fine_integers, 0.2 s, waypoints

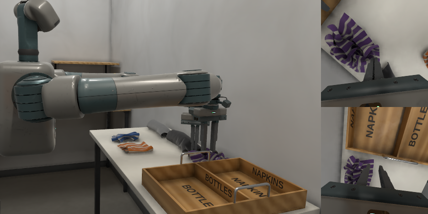R 706 -123 93, 0 -1 -100, -100 -5 0, 33. L 748 59 36, 1 0 -100, -83 55 -1, 2. Base. Camera 49 -1138 445, 39 91 -16, 92 -39 4
70597,-12302,9338,22744,-21647,121,3305,74787,5932,3574,-14819,27638,-50,237,0,0,0

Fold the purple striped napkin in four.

70991,-11383,5838,23027,-21313,110,3305,74104,6877,4174,-18980,24989,-88,560,15,85,1
